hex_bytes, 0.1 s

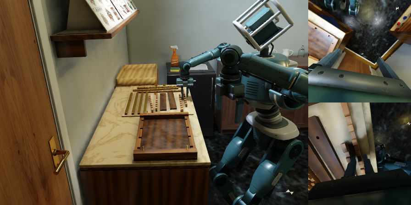R 185 667 1667, 0 100 0, 100 0 -2, 22. L 248 409 836, 1 100 0, 32 0 -95, 110. Base. Camera 708, -2 39 92, 100 4 0

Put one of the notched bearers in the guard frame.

8077FE842800800800CC5800800800800800800000800800800
